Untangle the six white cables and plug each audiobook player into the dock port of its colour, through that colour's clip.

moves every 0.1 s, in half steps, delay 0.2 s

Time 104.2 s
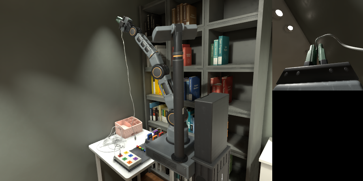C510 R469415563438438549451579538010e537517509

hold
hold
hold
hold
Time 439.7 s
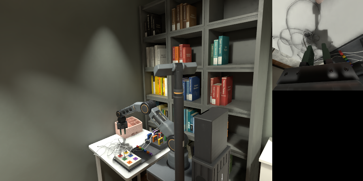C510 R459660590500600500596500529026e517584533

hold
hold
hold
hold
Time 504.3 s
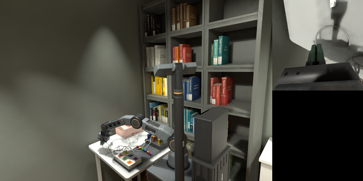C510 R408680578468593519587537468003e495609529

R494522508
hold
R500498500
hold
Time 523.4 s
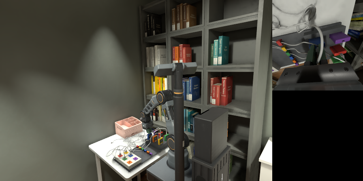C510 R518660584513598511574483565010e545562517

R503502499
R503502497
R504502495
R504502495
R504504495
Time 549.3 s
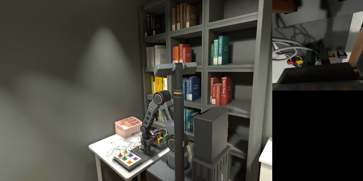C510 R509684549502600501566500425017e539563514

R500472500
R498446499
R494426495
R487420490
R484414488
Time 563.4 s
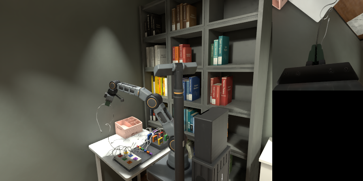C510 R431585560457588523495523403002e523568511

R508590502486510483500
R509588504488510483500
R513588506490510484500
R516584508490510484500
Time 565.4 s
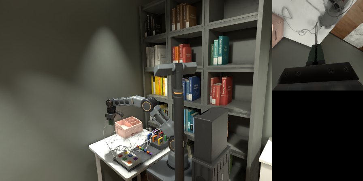C510 R436627562488599506484504401002e515575517

R518554517494500489500
R517554515494500489500
R517556515493500490500
R517556517494500493500
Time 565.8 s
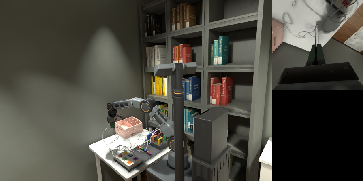C510 R439636565495600503485502401002e514577519

R515554516
R513554515
R511554514
R510554516
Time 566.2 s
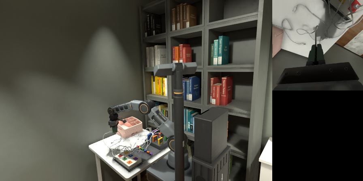C510 R442648568500600499485499401002e512580523

R510556516
R511556514
R511550514
R507530508
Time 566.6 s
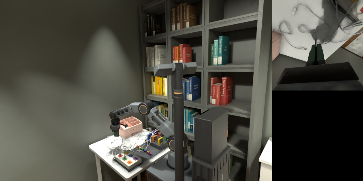C510 R445661571500600499485499401002e511584526

R503512503
hold
hold
hold
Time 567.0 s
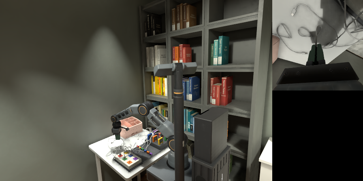C510 R446666573500600499485499401002e510585527

hold
R503514497500488500500
R505528494500474500500
R506538492500466500500
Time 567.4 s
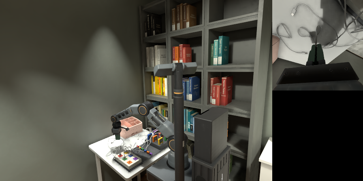C510 R446667573500600500485500401002e510585527

R505538494500466500500
R507536494500470500500
R505536494500474500500
R504534495500478500500
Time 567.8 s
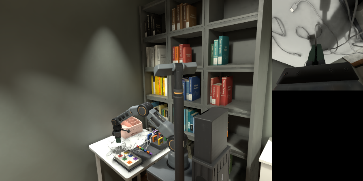C510 R447674572500600500508500400002e509586527

R504534495500484500500
R504536495500486500500
R504534495500488500500
R501520498500492500500
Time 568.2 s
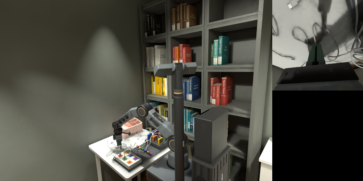C510 R448681570500600500523500403002e508588528

hold
R500500500
hold
hold
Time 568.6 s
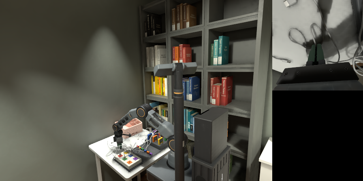C510 R449685570500600500528500404002e507589529

R500500500500500500519
hold
hold
hold
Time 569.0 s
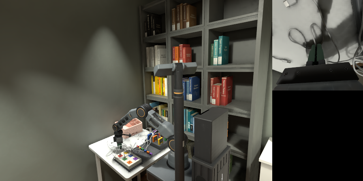C510 R449685570500600500527500404002e507590529

hold
hold
R502494501
R503460503
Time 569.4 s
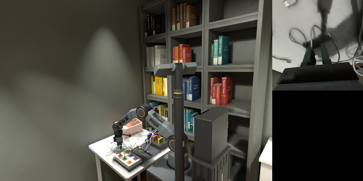C510 R449685570500600500527500404021e507590529

R508422506500496500500
R517408515500484500500
R530418525500466500500
R545434541500440500500
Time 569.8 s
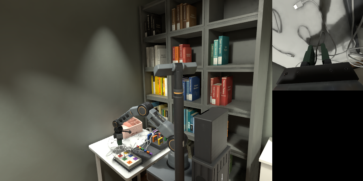C510 R450675571500600500530500405021e509586528

R557444548500420500500
R559454549500412500500
R550460543500420500500
R535474529500448500500
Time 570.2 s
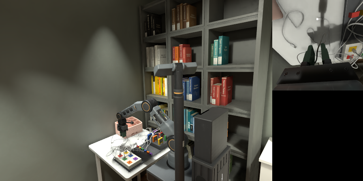C510 R459661579500600500569500427021e517579527

R517486517
hold
R502500501501500498500
hold
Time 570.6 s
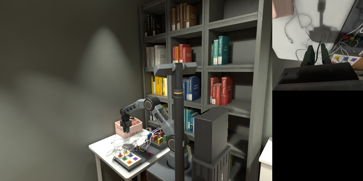C510 R466656585499600500588501452021e522577529

hold
hold
hold
hold
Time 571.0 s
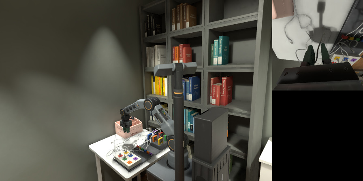C510 R466657585500600500588500452021e522577529

hold
hold
hold
hold
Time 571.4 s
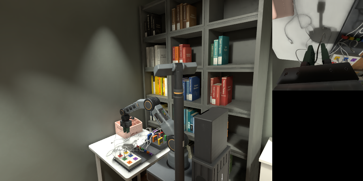C510 R466657585500600500588500452021e522577529

hold
hold
hold
hold
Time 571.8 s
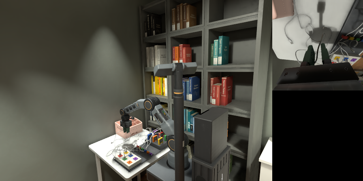C510 R466657585500600500588500452021e522577529

hold
R484504488500514500492
R470510475500528500500
R462516467500536500500
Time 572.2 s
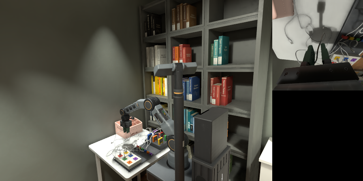C510 R466657585500600500587500451021e522577529

R464518468500536500500
R467520471500534500500
R466524473500534500497
R470530475499534502500
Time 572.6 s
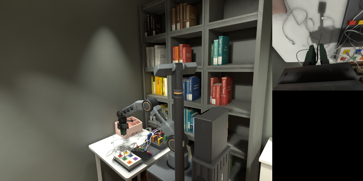C510 R458660578500600500572500431013e518578527

R473534477499532502500
R475536477500532500500
R473536478500532500500
R474536479500532500500
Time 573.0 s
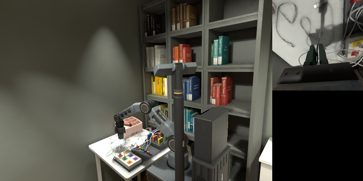C510 R452666573500600500554500416012e514581526

R476534480500530500500
R484522486500520500500
hold
hold
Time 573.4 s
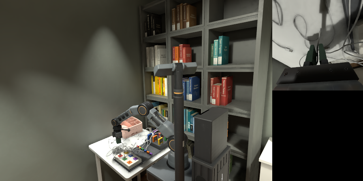C510 R447674569500600500534500406012e510585526

hold
R500500500500500500540
R500500500500500500540
R500500500500500500540
R500500500500500500540
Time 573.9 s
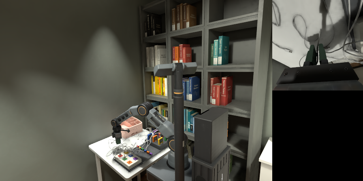C510 R447674568500600500532500405012e509585526

R500500500500500500540
R500500500500500500540
R500500500500500500536
hold
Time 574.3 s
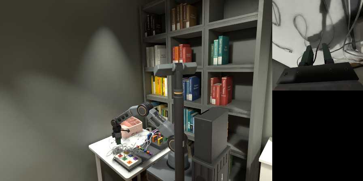C510 R447674568500600500532500405034e509585526

hold
hold
R500494500
R502464501
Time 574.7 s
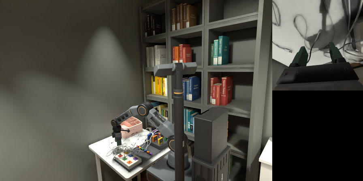C510 R447674568500600500532500405065e509585526

R502430501
R500412500
R500412500
R500412500
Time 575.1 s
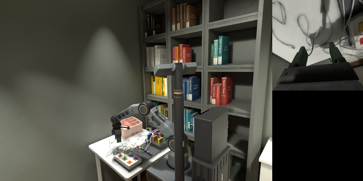C510 R447664568500600500532500405065e511583525

R500418500
R500448500
hold
hold
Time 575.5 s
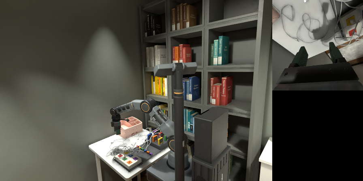C510 R447647568500600500532500405065e515578522

R500500500
hold
hold
hold
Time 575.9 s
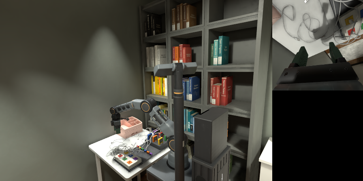C510 R447646568500600500532500405065e515577522

hold
hold
hold
hold
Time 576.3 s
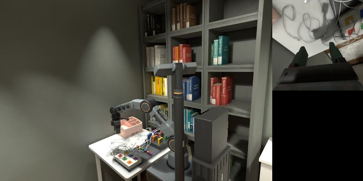C510 R447646568500600500532500405065e515577522

hold
hold
hold
R533512533500490500492
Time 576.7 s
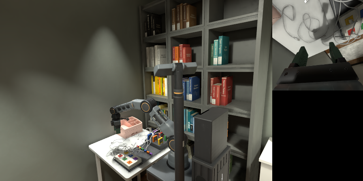C510 R447646568500600500532500405065e515577522

R566526566500478500500
R587532584500464500500
R584532581500454500500
R585530579500450500492
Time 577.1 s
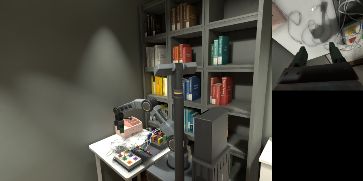C510 R455650577500600500542500409061e518577524

R586532582500450500500
R584532581500450500492
R582534580500450500500
R575544572500450500492
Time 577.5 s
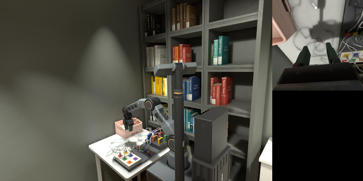C510 R473656594500600499571500429045e524578532

R564558563502450501500
R549576547503454499492
R533584533501460498500
R521572521500476500500
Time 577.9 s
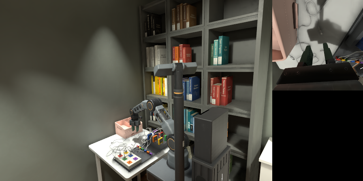C510 R487667609499600499591500459029e528583541

R514554513
R508526506
hold
R500500500
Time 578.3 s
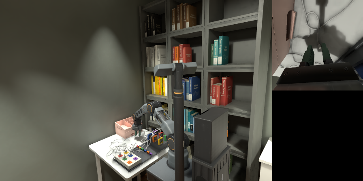C510 R492680613499600499596500472026e528590548

hold
hold
R500520500500492500500
R501540498500484500500
R501544498
